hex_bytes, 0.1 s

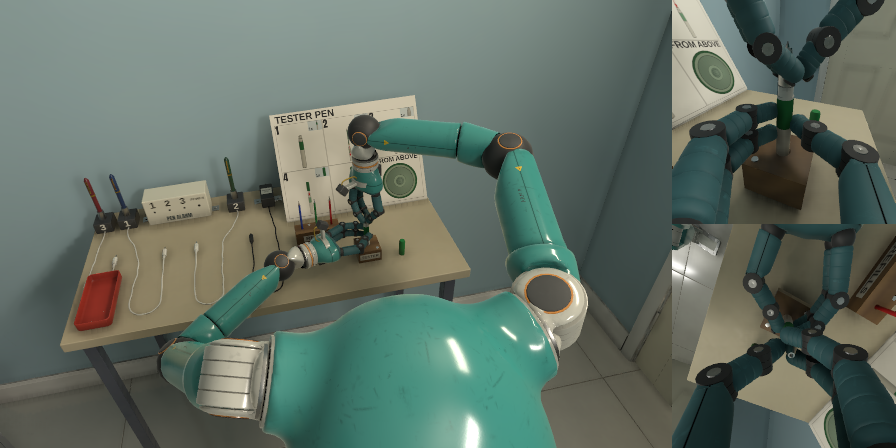R 33 737 946, 1 100 1, -67 0 74, 0, tips 0 -7 144, 12 5 145, -12 9 146. L 25 791 947, 87 5 50, 50 0 -87, 8, tips 0 13 145, 12 -12 146, -12 -12 146. Base. Camera 863, -4 62 78, 100 6 0

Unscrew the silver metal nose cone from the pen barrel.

800800800800800800FFF800800800800800800800800800800800800800800800FFF800800800800800800800800800800800800
